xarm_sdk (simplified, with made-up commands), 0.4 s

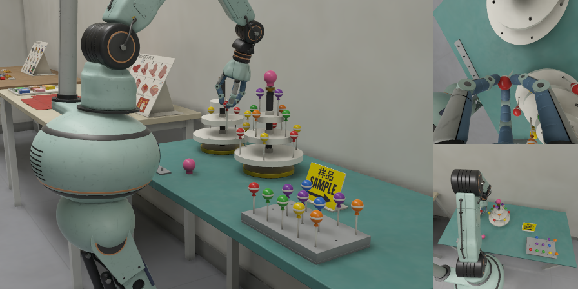R 444 129 211, -17 24 -96, 55 -78 -29, 20, tips 0 -20 147, 15 9 146, -15 8 147. Base. Camera -503 -1315 499, 51 82 -24, 85 -53 0
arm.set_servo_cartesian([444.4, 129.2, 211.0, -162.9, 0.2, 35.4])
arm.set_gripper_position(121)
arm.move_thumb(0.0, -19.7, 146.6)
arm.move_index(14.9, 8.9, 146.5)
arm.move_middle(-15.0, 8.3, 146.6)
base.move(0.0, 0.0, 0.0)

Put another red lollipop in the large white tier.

arm.set_servo_cartesian([512.1, 183.6, 182.6, -162.2, -1.0, 37.0])
arm.set_gripper_position(31)
arm.move_thumb(0.0, -10.1, 142.2)
arm.move_index(3.5, 2.9, 141.2)
arm.move_middle(-3.4, 1.8, 140.6)
